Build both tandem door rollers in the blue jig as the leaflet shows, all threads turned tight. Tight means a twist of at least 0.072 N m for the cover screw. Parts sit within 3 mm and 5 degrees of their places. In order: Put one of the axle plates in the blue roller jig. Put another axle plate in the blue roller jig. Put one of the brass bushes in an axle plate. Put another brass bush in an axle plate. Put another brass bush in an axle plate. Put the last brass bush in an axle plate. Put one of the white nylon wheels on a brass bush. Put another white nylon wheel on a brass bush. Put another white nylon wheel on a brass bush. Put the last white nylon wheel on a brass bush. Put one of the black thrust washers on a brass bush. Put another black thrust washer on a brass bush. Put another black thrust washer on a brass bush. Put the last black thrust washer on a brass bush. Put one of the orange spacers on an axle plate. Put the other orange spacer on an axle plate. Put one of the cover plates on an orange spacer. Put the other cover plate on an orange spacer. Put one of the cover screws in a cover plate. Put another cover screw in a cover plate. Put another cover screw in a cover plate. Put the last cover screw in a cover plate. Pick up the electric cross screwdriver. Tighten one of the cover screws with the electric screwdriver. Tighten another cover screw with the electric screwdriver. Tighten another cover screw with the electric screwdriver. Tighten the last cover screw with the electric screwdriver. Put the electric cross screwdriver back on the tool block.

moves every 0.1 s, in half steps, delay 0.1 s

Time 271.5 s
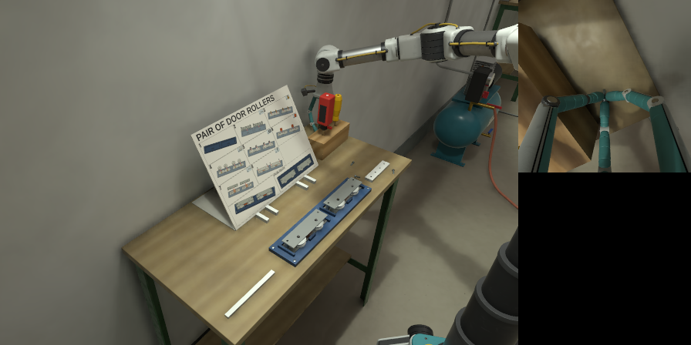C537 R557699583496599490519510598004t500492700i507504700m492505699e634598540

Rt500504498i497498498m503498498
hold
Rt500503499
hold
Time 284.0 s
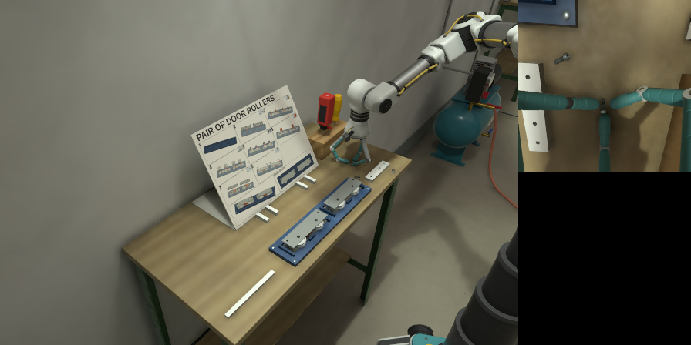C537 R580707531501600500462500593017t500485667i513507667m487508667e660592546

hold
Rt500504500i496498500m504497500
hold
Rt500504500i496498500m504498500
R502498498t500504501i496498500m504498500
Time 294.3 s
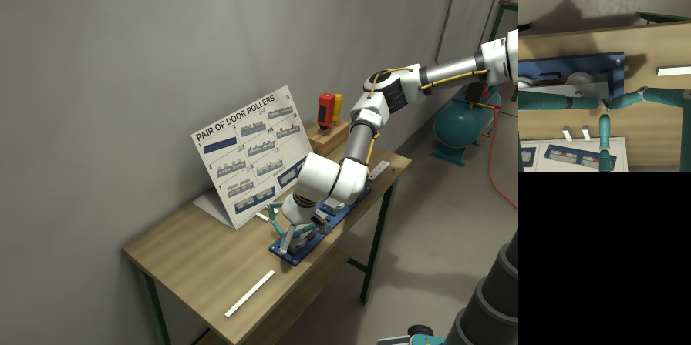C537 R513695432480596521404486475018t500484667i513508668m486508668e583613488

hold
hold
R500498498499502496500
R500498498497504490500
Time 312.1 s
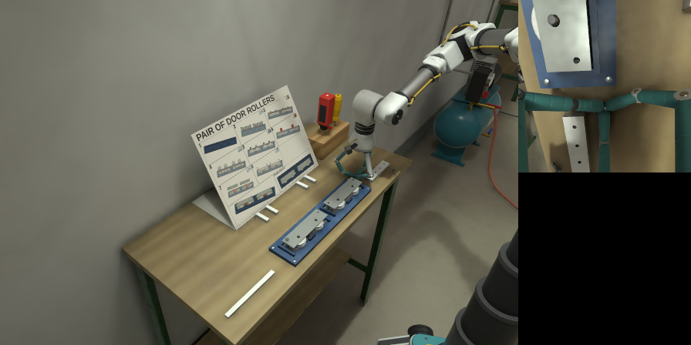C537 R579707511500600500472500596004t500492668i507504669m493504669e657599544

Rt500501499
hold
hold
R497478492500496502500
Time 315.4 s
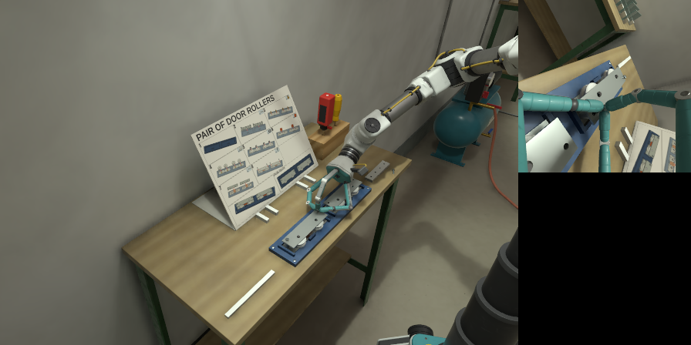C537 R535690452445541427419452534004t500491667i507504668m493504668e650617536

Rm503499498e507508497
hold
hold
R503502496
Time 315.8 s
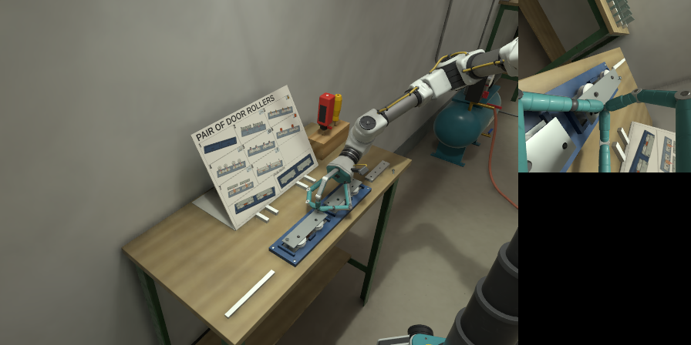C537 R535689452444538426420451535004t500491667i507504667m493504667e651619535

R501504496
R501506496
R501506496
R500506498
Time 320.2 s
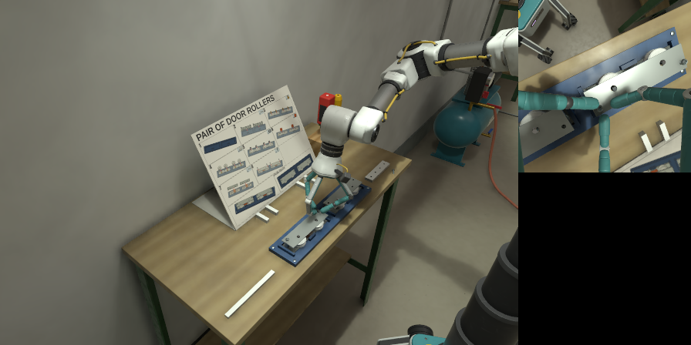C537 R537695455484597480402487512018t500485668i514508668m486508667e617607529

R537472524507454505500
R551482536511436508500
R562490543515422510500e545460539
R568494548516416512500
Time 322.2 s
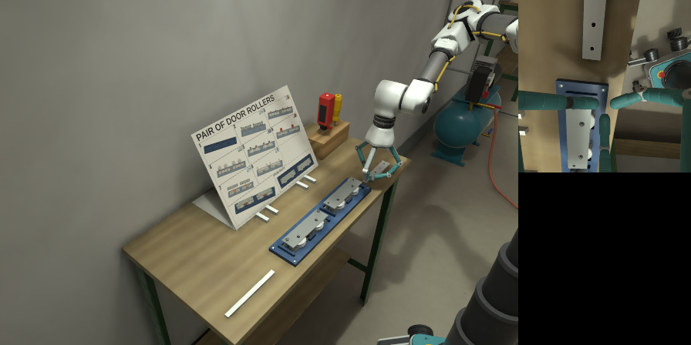C537 R585692492494599492548496412017t500485668i513508668m487508667e656585548

R570506548508410501500
R568506548508410499500
R568506548508410499500
R568506548508410499500
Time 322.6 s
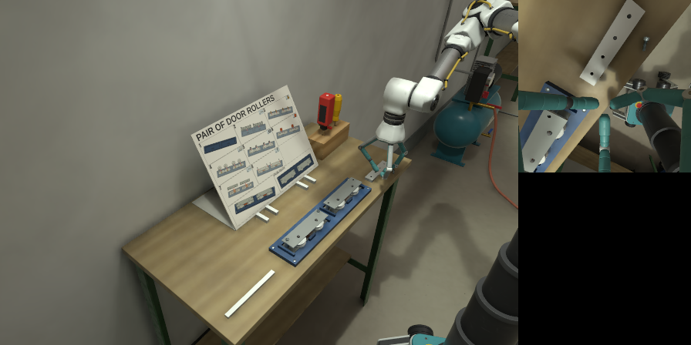C537 R596694500497600494583499444017t500485668i513507668m487508667e667581548

R570506548508410499500
R570506548508410499500
R570506548508410499500
R566508548506412499500
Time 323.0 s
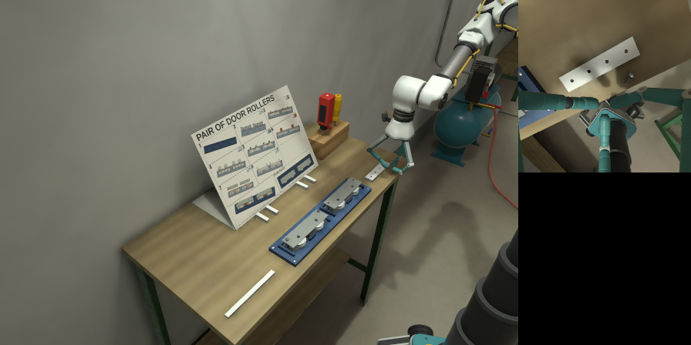C537 R607695508499600497599500489017t500485668i513507668m487508667e676577548

R555518538504428499500
R538526528504448501500
R524524516502470500500
R511516506
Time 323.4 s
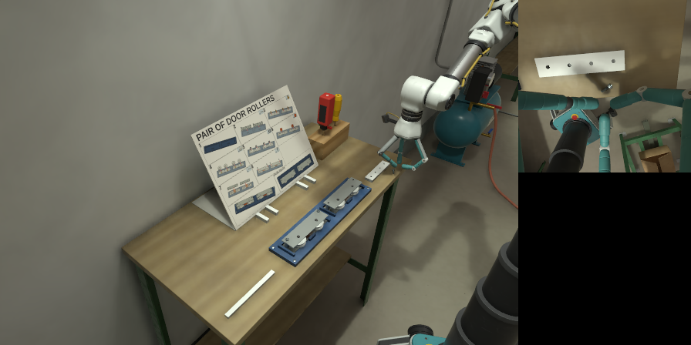C537 R615698514500600500597500526017t500485668i513507668m487508667e683574546

hold
hold
hold
hold
R491508509
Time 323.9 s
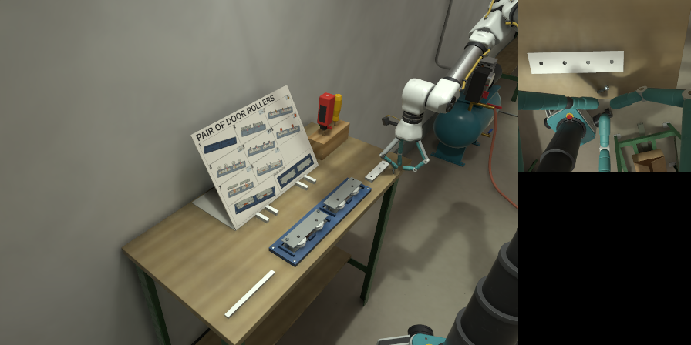C537 R616700515500600500595500530017t500485668i513507668m487508667e683574546

R481520518
R479530521
R484534516
R491530509
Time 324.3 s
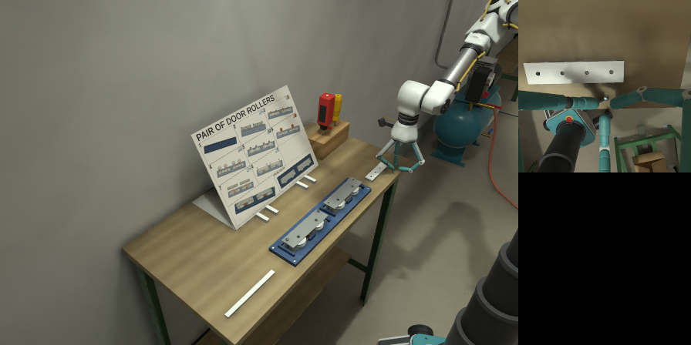C537 R613703518500600500595500530017t500485668i513507668m487508667e681575547

R498522502
R500512500502502500500
hold
hold
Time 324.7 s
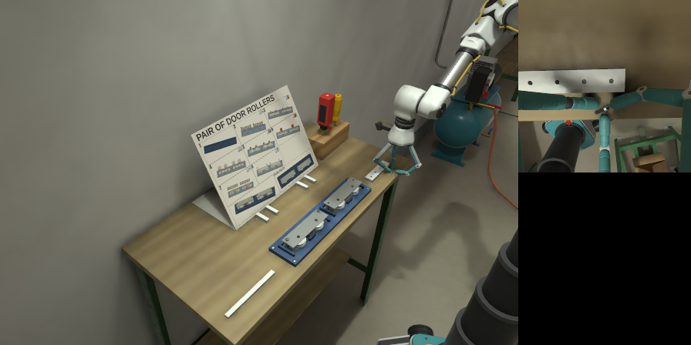C537 R612707519500600500596500529017t500485668i513507668m487508667e679577547

hold
hold
Rt500505500i496497500m504497500
hold
Rt500505500i495497500m504498500
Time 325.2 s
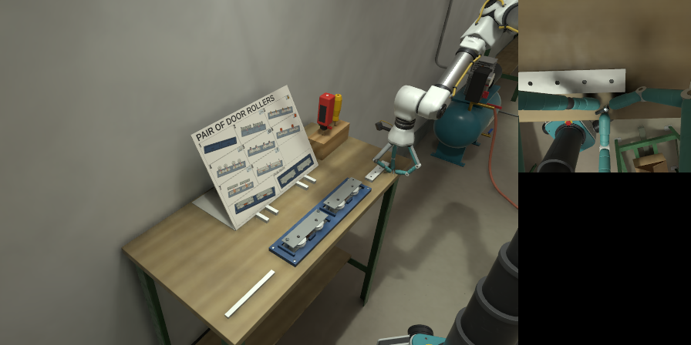C537 R612707519500600500596500529012t500488667i511506668m489506667e678577547

Rt500504500i495498500m504498500
Rt500504501i495498500m504498500
Rt500499500i499500499m501500499
Rt500501499i497498498m503499498
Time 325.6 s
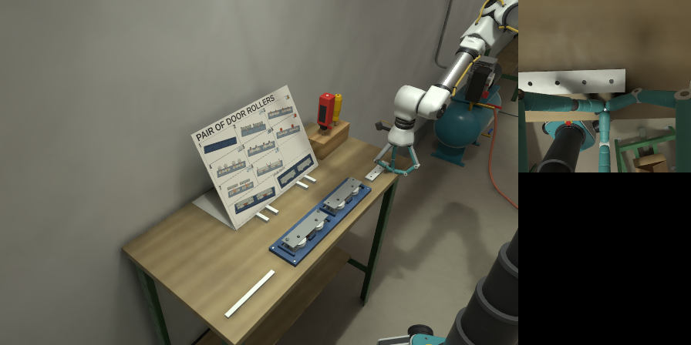C537 R612707519500600500596500529004t500493668i507504669m492504668e678577547

Ri497498497
Rm502499499
hold
hold
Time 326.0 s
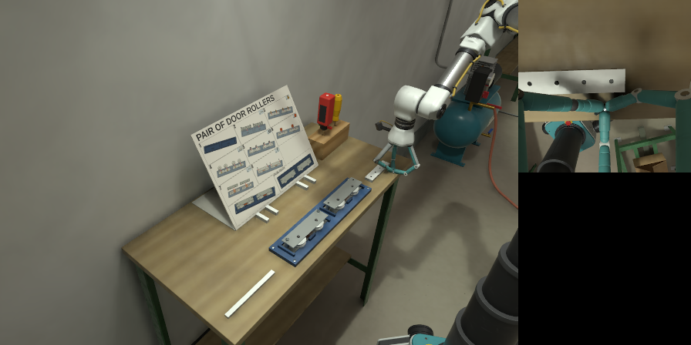C537 R612707519500600500596500529004t500492667i507504668m492504667e678578547

R495482491498508500500
R488466486494520499500
R473460474488542500500
R463466464482562499500
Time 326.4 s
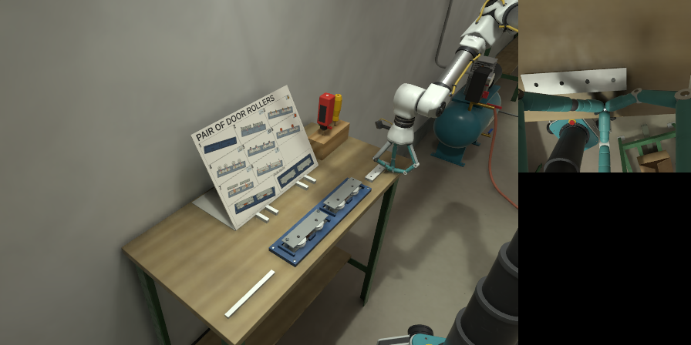C537 R611704518500600499597500524004t500492667i507504667m492504667e679577547

R454472457478576499500
R448474452476584499500
R447476450476586499500
R447476450476586499500
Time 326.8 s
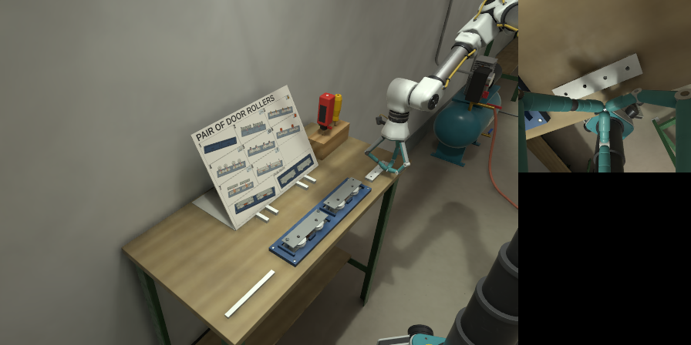C537 R604700511498599488599500484004t500492667i507504667m492504667e677577547

R447476450476586499500
R446476452476586499500
R446476452474586496500
R447476450473584494500
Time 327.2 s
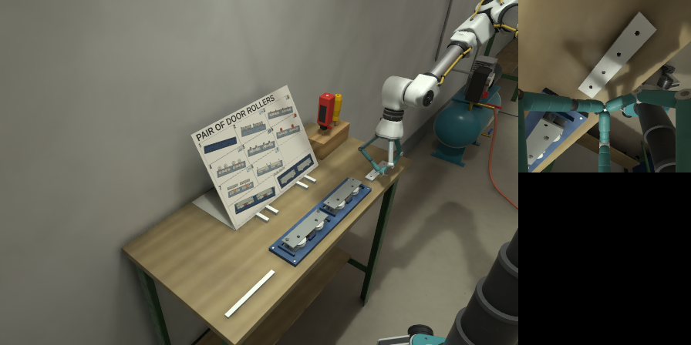C537 R595697503490597478581495442004t500492667i507504667m492504667e675578548

R447476450469584489500
R447476450467582487500
R446478452466582485500
R447478450464580483500
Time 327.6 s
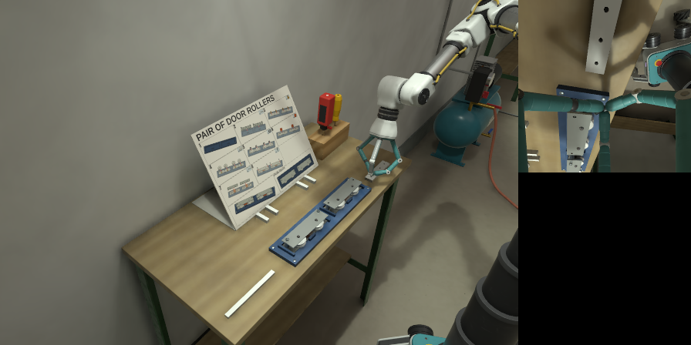C537 R586693495483593468548480415004t500492667i507504667m492504667e672579548

R447482450462580480500
R447486450463578478500
R445490450461578476500e465510501
R445494450459576474500
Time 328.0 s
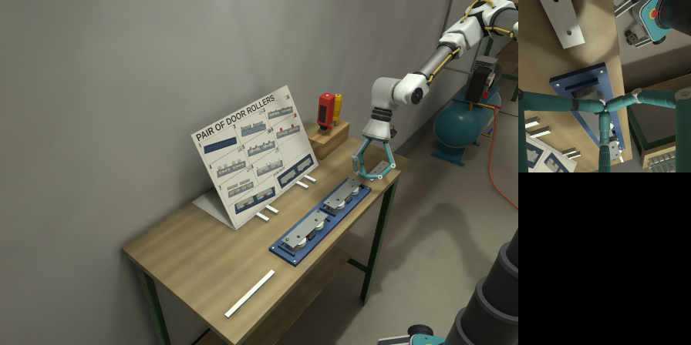C537 R577690487477588459506459409004t500492667i507504667m492504667e668581548

R445494450458574470500
R445496450456572467500
R445496448457568465500
R445496448455566463500
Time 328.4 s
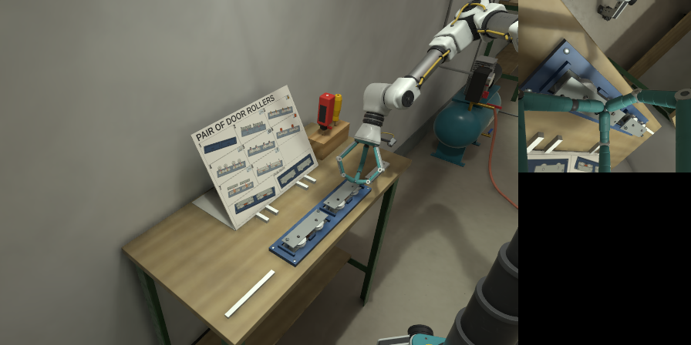C537 R568690479473582450464443426004t500492667i507504667m492504667e661584548

R445496448453564461500
R445496448453564459500
R445496450453564459500
R445496448453564459500
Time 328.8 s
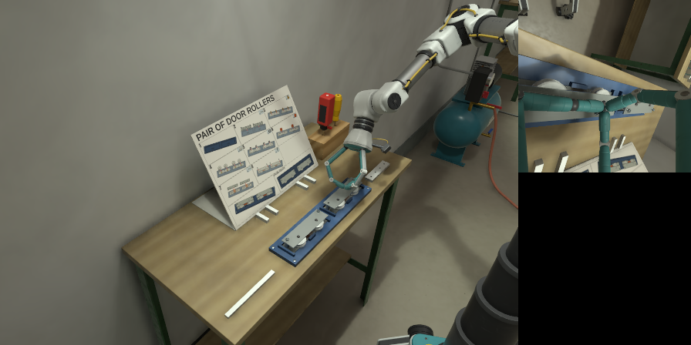C537 R559689471470574440431439460004t500492667i507504667m492504667e654587547

R445496448451564459500t500502499i498498499
R447498450453562459500
R454506457460552466500
R464514467470540473500
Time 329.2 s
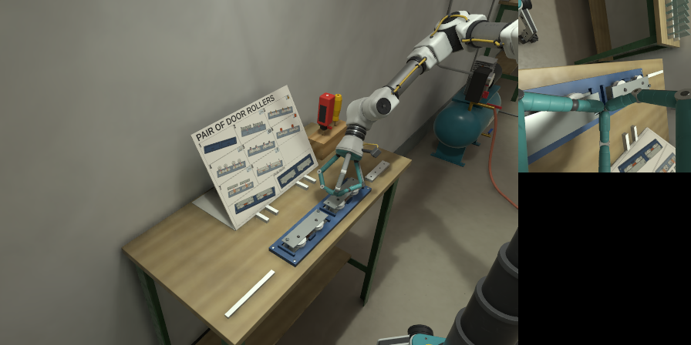C537 R549688463464565433412452501004t500492667i507504668m492504667e647592545

R479514479480526483500
hold
hold
R501500494500502500500
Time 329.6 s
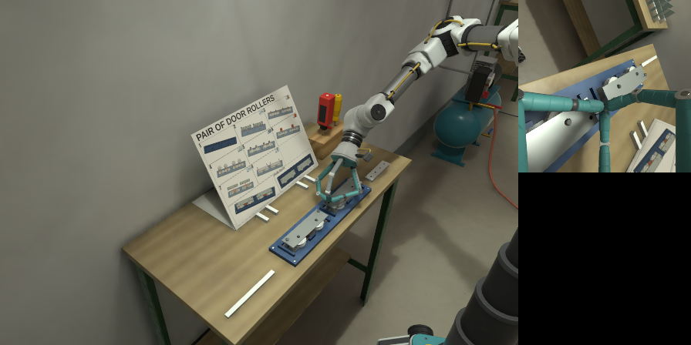C537 R545690460460561432409462518004t500492667i507504668m492504667e643595544

hold
R503498494
hold
hold
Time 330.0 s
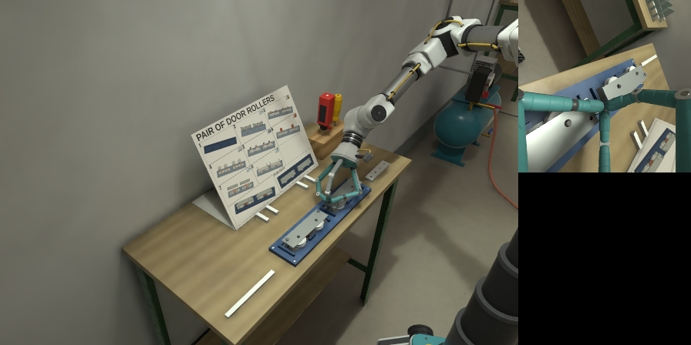C537 R545690460460561432410462519004t500492667i507504668m492504667e643595544

R502500502491500505500
R499500506481500507500
R499500508474502510500
R499496508474502512500
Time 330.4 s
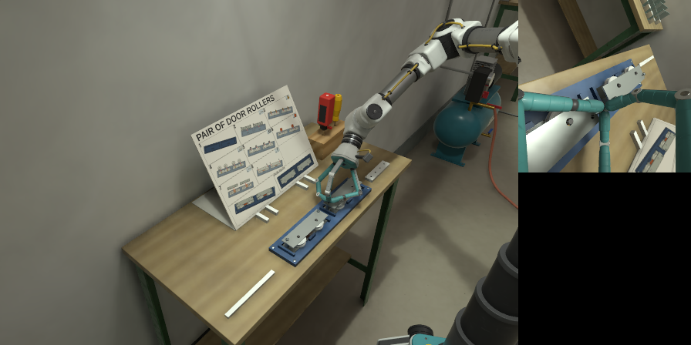C537 R545691461459557429410461521004t500492667i508504668m492504667e644596544

R499496504480500509500
hold
hold
R500496498498500502500
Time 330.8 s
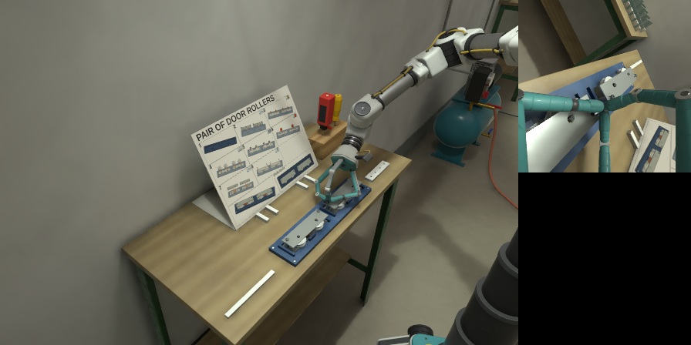C537 R545690461456548424412459525004t500492667i508504668m492504667e647602542

R500498498
hold
hold
R500500498
R500504498
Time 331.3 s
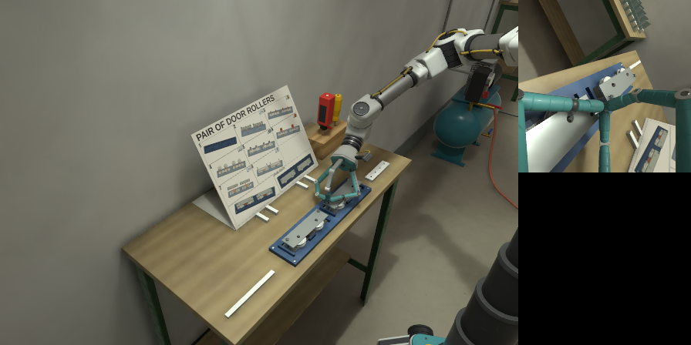C537 R545690461456547423412459526004t500492667i508504668m492504667e648603542

R500506498
R501506496
R501504496
R503504496
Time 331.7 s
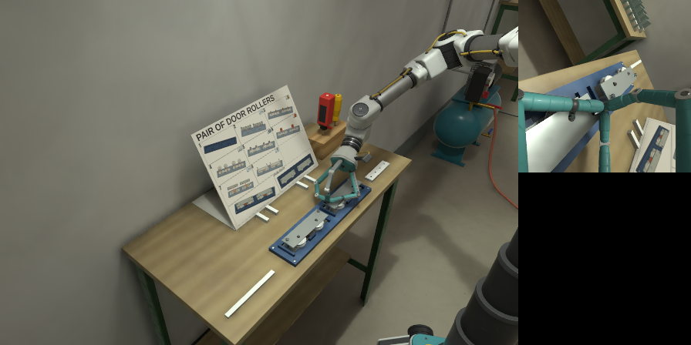C537 R544691462456547423412459526004t500492667i508504668m492504667e647604542

hold
R503504496
hold
hold
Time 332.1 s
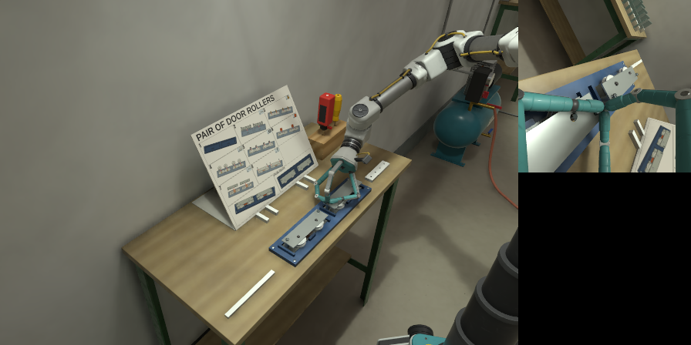C537 R544692462456547424413459525004t500492667i508504668m492504667e647604542

hold
hold
hold
R500494498
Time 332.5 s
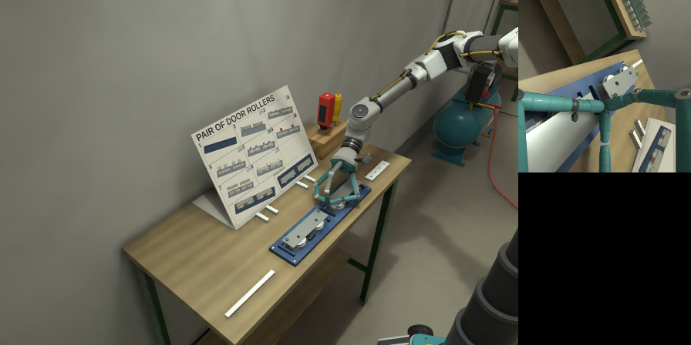C537 R545692461456547424413459526004t500492667i508504668m493505667e647605542

R500490498
R500488498
R499490496e496492501
R499494496
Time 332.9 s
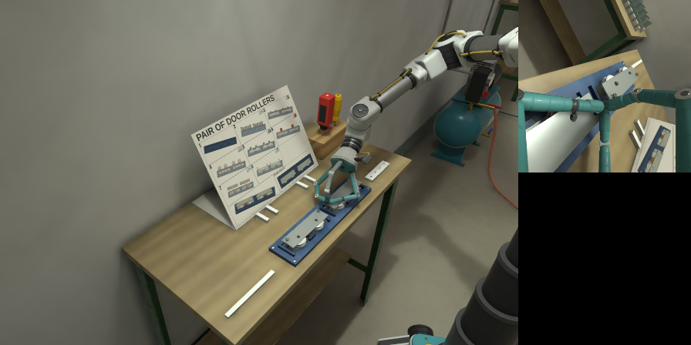C537 R544691462456547424412459526004t500492667i508504668m493504667e647604542

R499498496
R501502496
R502504498
R502504498
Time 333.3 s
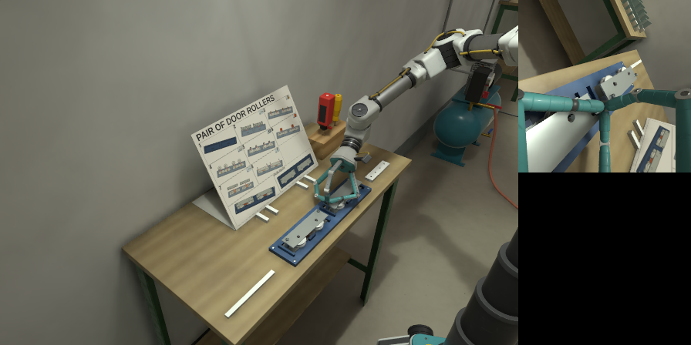C537 R544691461456547423412459526004t500492667i508504668m493504667e646603542

hold
hold
hold
R502498498
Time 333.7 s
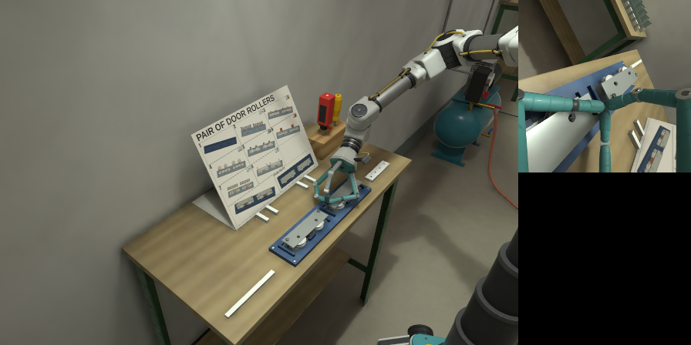C537 R544692461456547424412459526004t500493666i509504668m494505667e646604542

R502494498
R504492499
R506492499
R506496499t500501499i496498497m501500500
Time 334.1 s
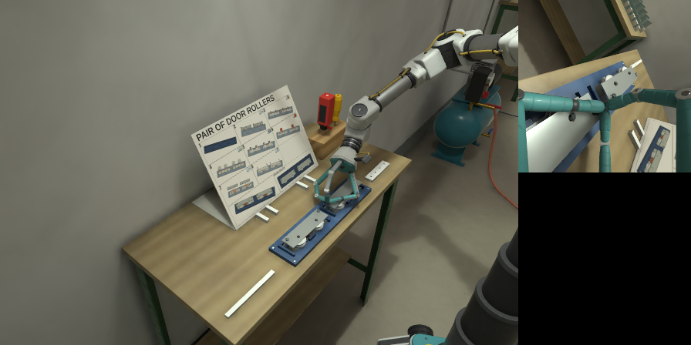C537 R544691461456547424412459525003t500493667i508504668m493504667e647603542

hold
R503502496
R503502496
R503502496
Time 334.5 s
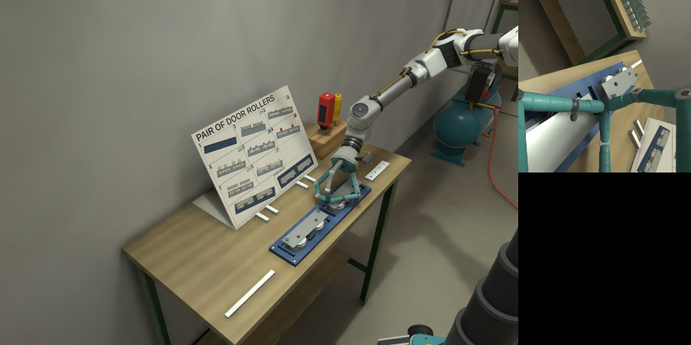C537 R545691462456547424412459526003t500493666i508504668m493504667e647603542

R502502498
hold
hold
R501498496
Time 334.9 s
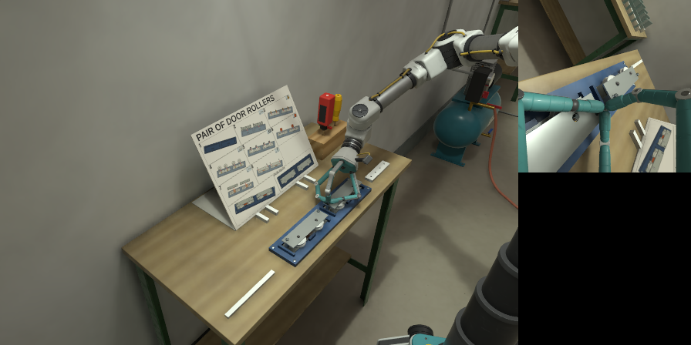C537 R545692462456547424412459526003t500493666i508504668m493504667e647604542

hold
hold
hold
Rt500501500i497499498
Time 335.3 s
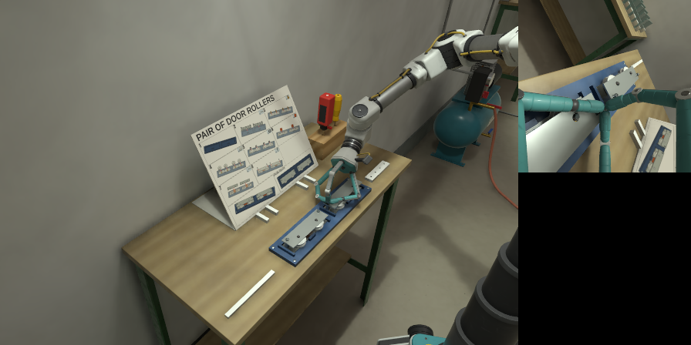C537 R545692462456547424412459526003t500493666i508504667m493504667e647604542

Rt500501500i499500500m501500500
Rt500499500i501500500m499500500
Rt500498500i501500500m499501500
Rt500497500i502501500m498501500
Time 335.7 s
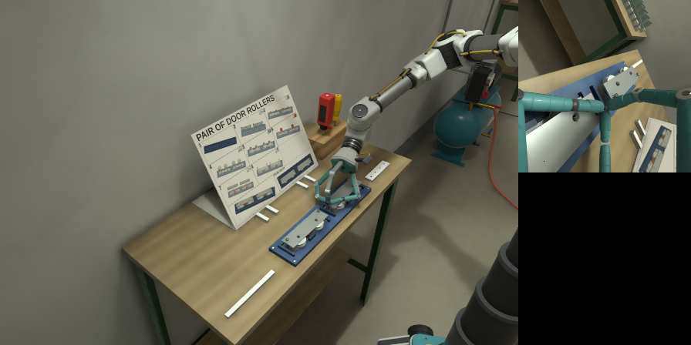C537 R545692462456547424412459525005t500492667i509504668m493505667e647604542

Rt500497500m497502500
Rt500495500i504503500m494503501
Rm493503501
Rt500497501m494502501
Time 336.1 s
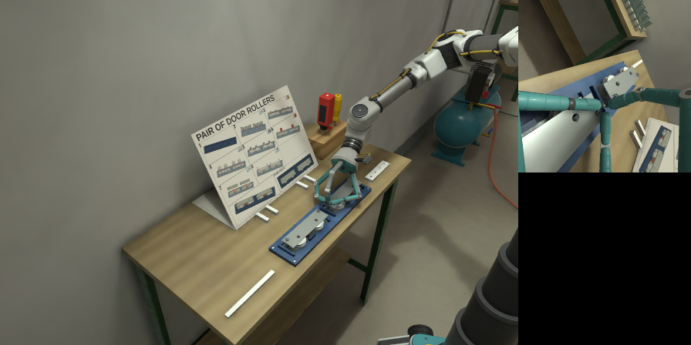C537 R545692462456547424412459526014t500487667i512506668m489507667e647604542

Rt500498501m495501501
hold
R503498496502500498500t500498501m498499500
R503496496507500497500
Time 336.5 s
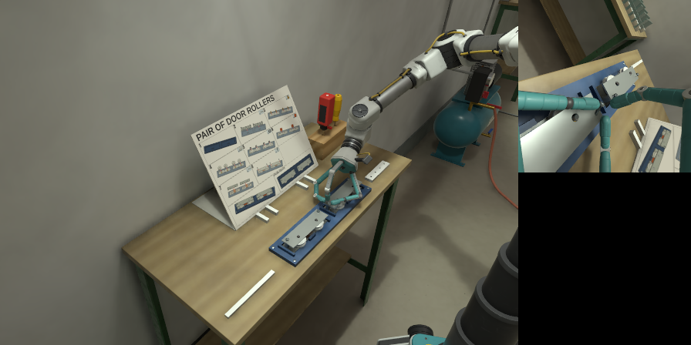C537 R545692462456547424412459525019t500485667i514507668m485509667e647604542

R503496496513500494500
R503494496520500489500m499498501
R503494496531500484500m500498501
R501494496539500479500t500499501
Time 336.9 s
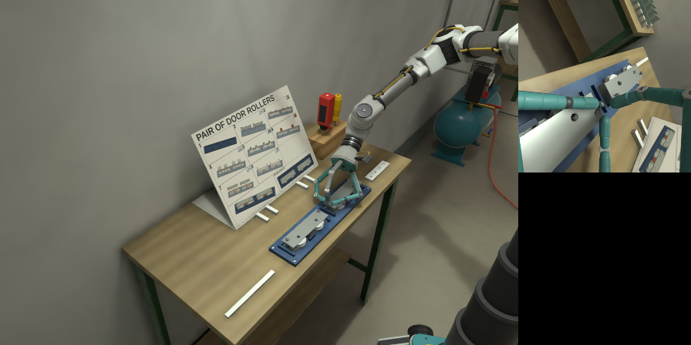C537 R545692462458554427411461522020t500484668i514507668m485509668e645601543

R501492494546500474500t500501500m500498500
R499492492550500473500m500498500
R499492494555500472500
R496494497559500472500m501500500
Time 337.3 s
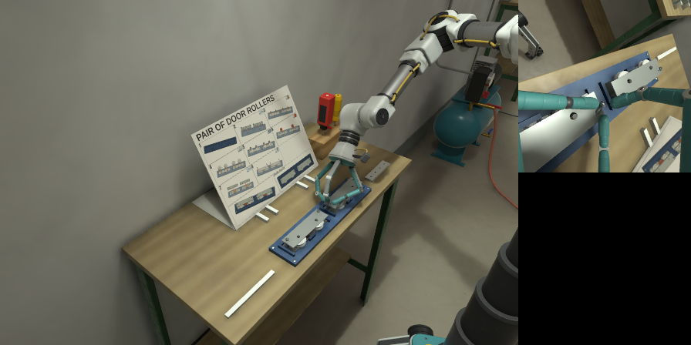C537 R546693462468575442406470512018t500485668i514507668m485507668e638591543

R494496499561502470500e417480474
R494500501561502470500m501501500
R494500501550502475500
hold
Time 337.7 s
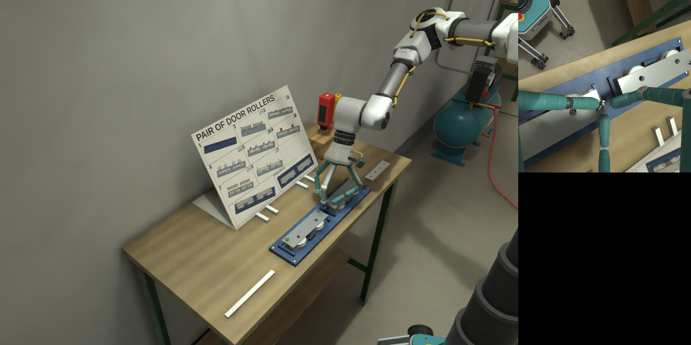C537 R547695464482593468402483505018t500485668i514507668m486508668e626588540

R500496500517500492500
hold
R502496498
hold
